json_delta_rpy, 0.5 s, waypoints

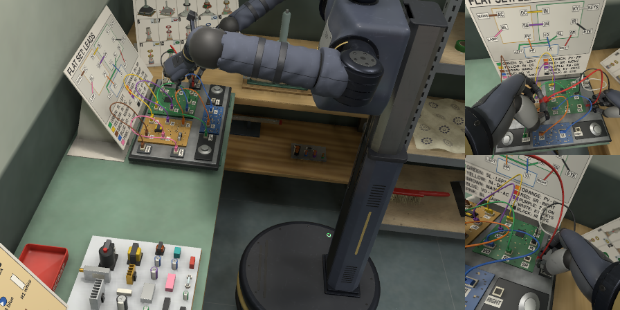R 502 -333 844, 4 34 -94, 100 -7 2, 0, tips 15 36 124, 16 54 126, 6 45 63, -10 43 56, -22 42 51. L 515 -154 970, -15 -52 -84, -93 -20 29, 2, tips 18 -34 106, 19 -57 107, 7 -45 63, -11 -43 56, -22 -42 51. Base. Camera 308 1279 1899, 1 -76 -65, -99 -8 7

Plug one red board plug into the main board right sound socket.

{"right": {"position": {"x": 0.0, "y": 3.5, "z": 0.3}, "rotation": {"roll": -0.1, "pitch": 0.0, "yaw": 0.0}, "grip": 0.01, "thumb": {"thumb_x": 1.7, "thumb_y": 11.1, "thumb_z": -3.6}, "index": {"index_x": 2.0, "index_y": -11.1, "index_z": -4.7}, "middle": {"middle_x": 0.0, "middle_y": 0.0, "middle_z": -0.2}, "ring": {"ring_x": 0.3, "ring_y": -0.6, "ring_z": 0.1}, "little": {"little_x": 0.5, "little_y": -0.5, "little_z": 0.0}}, "left": {"position": {"x": -0.1, "y": 0.3, "z": 0.0}, "grip": 0.00, "thumb": {"thumb_x": 0.0, "thumb_y": -5.0, "thumb_z": -2.0}, "index": {"index_x": 1.2, "index_y": 6.0, "index_z": -3.8}, "middle": {"middle_x": 0.0, "middle_y": 0.0, "middle_z": -0.1}, "ring": {"ring_x": -0.2, "ring_y": -0.3, "ring_z": -0.4}, "little": {"little_x": 0.6, "little_y": 0.8, "little_z": 0.3}}, "base": {"forward": 0.0, "left": -0.1, "turn_left": 0.0}}
